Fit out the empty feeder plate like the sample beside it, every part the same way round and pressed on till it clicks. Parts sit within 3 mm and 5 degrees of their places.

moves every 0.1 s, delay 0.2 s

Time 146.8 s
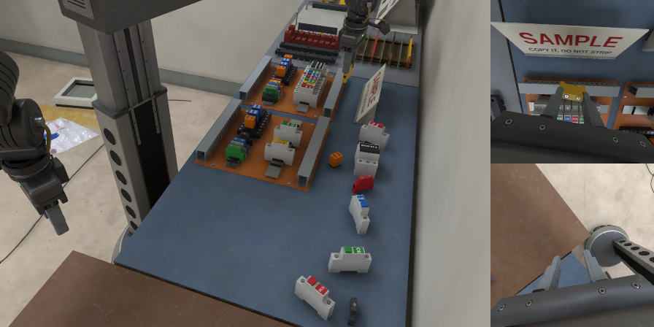C541 R417640370500600500432500573042e365544359 L583651539501600500446500416034e573547588

L432500447500531501500e520510425
L431500446500531500500e516513410
L431500447500531500500e507516400
L432500447500531501500e495517393
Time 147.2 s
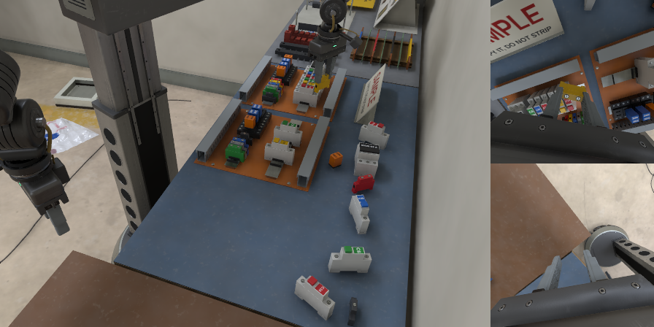C541 R418640370500600500432500573042e365544359 L559651519501600500417501444034e580551567

L432500447500532501500e482515388
L432500447500531501500e468510387
L433500449500530500500e456500389
L440500454500527500500e453498409
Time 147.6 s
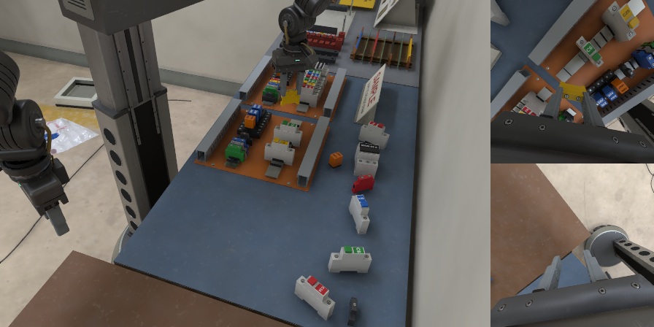C541 R418640369500600500432500573042e365544359 L533651498500600500401500483034e580557525

L449501460500524500500e454500431
L461508470500518501500
L472515479500513501500
L484517488499508501500
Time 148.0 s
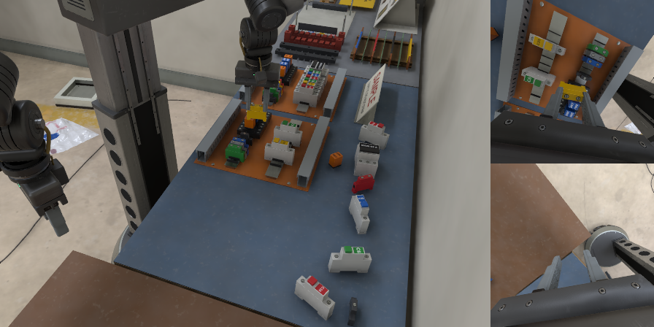C541 R417640369500600500432500573042e365544359 L509651479501600500402501521034e563557488

L493514494499504500500
L498509498
hold
L499501500
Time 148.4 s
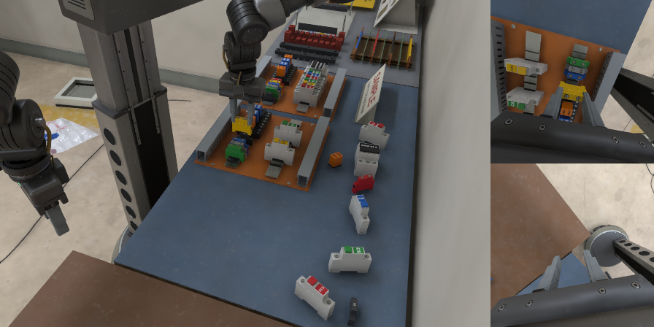C541 R418640369500600500432500573042e365544359 L501657473500600500406500534034e556563481

hold
hold
hold
L500504500
L499508499
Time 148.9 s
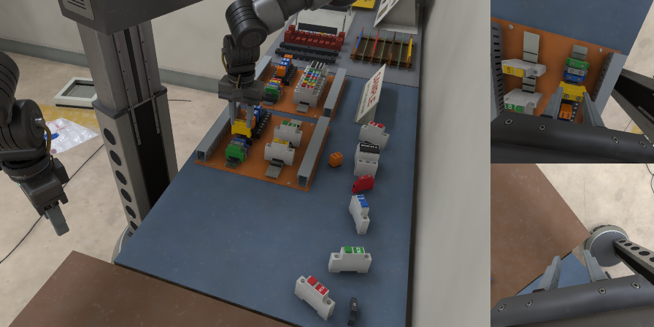C541 R418640369500600500432500573042e365544359 L501658472500600500406500534034e555564481

L499514499
L500518500
L501519501500501500500
L501517501
